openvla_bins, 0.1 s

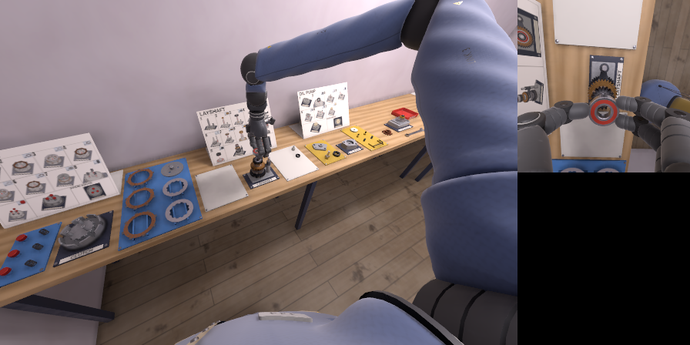R -4 -94 816, 1 72 69, 43 62 -66, 37, tips 0 -32 158, 15 27 161, -15 29 160. Camera 1478, 0 -71 -71

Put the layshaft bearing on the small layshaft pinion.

128 128 129 128 128 128 37 128 128 128 128 128 128 128 128 128
